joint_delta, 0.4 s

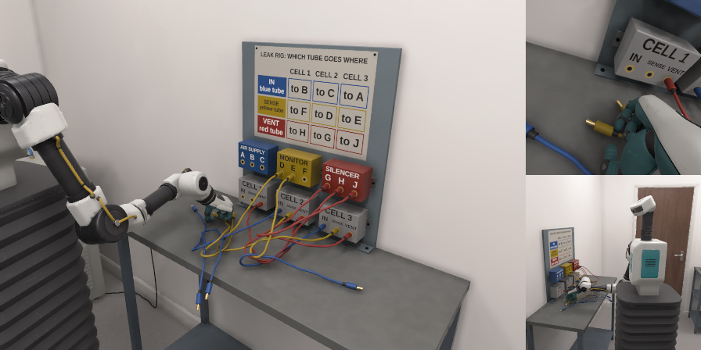R joints 5 18 90 6 -57 42, 495 -366 0, 15 21 -97, 83 -56 0, 10, tips 17 29 106, 17 65 108, 6 43 74, -10 40 66, -21 39 59. Torso joints 443. Base. Camera -557 -994 636, 86 37 -36, 40 -91 1

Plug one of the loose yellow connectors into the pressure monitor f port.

R500500500500500500493t500505500i500495500m500500500r500500500l500500499 B500500500
